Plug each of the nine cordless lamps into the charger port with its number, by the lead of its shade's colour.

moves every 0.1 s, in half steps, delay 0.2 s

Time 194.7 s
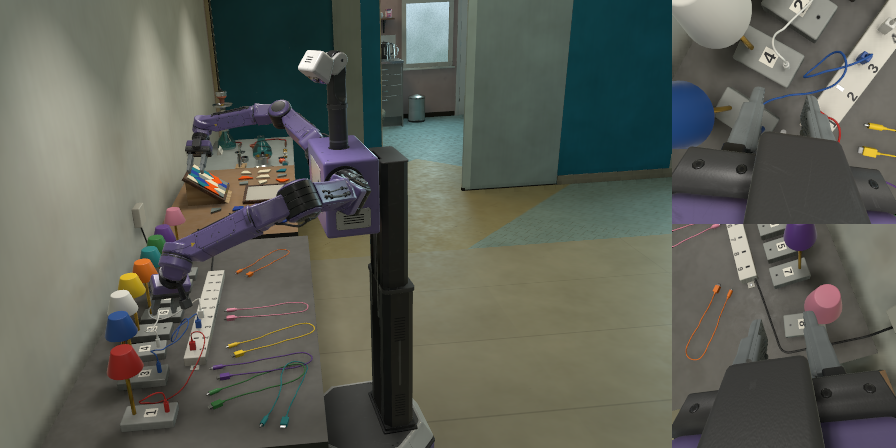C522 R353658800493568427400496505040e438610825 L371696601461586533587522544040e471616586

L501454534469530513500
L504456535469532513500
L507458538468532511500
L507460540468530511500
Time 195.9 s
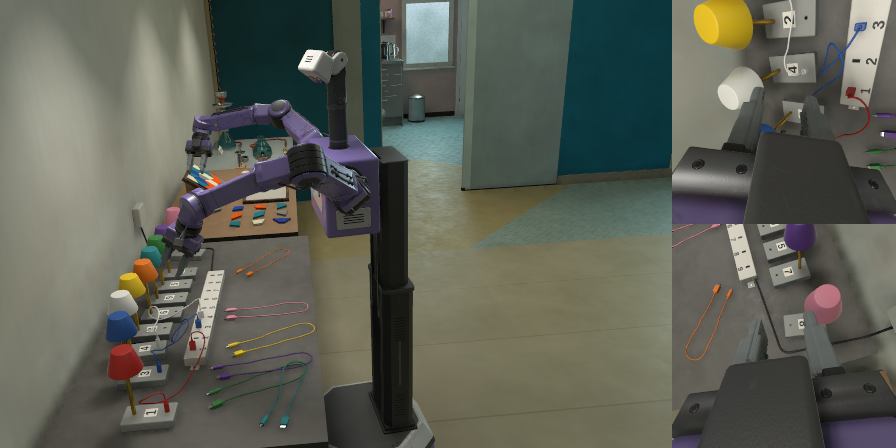C522 R353658800493568427400496505040e438610825 L374678620453588506585547479040e475598593

L507502527484516503500
L503500516492508503500
L502500506496504501500
hold
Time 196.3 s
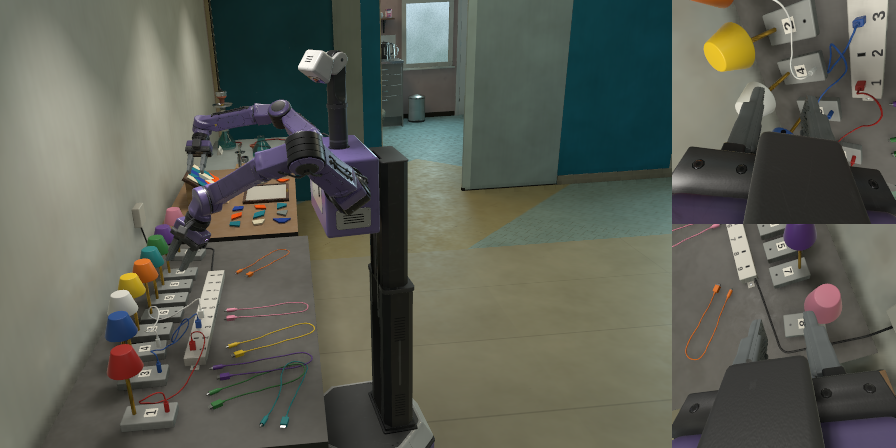C522 R352658800493568427400496505040e438610825 L376677627449586500579547460040e474593598

hold
hold
B495500500
B483500500
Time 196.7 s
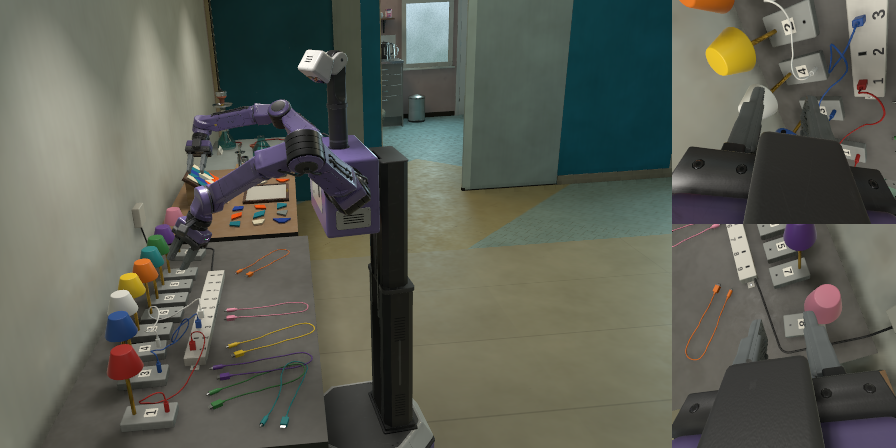C522 R352658800493568427400496505040e438610825 L376677628448586500578547458040e474592599

B467500500
B456500501
B454500501
B463500501
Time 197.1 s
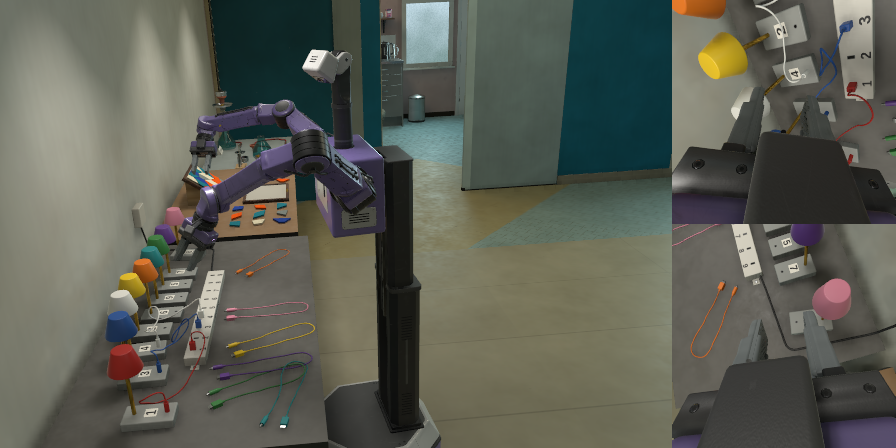C522 R359659802494568427400497505040e444610827 L383678629449586500578546458040e480592600

B480500500
hold
hold
hold
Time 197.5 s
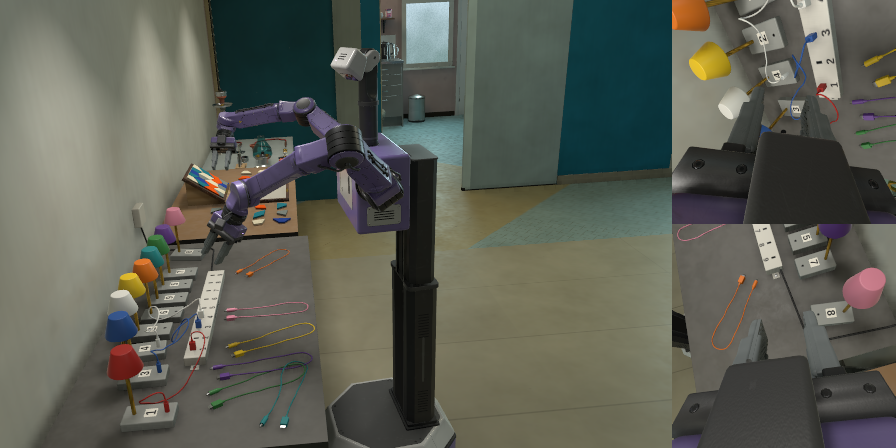C522 R376657805493568427400495505040e459610829 L400675632447585500577548458040e495592603

hold
hold
hold
hold
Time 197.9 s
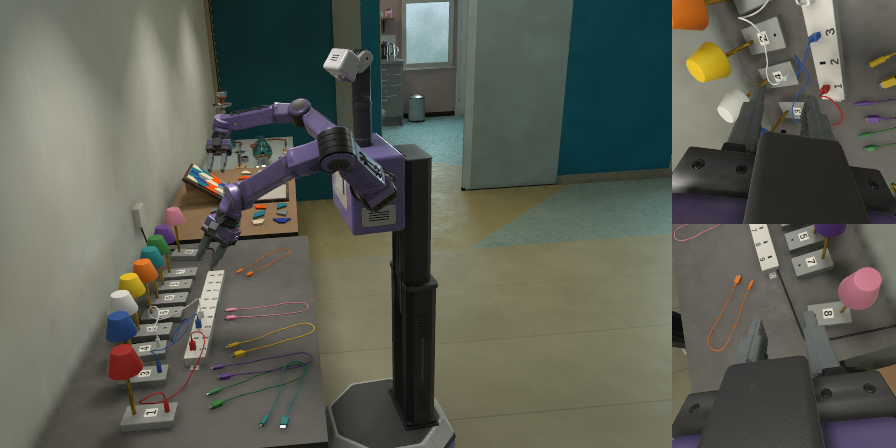C522 R373658804494568427400496505040e458610829 L397677632448586500578547458040e494592602

hold
hold
hold
L504498501
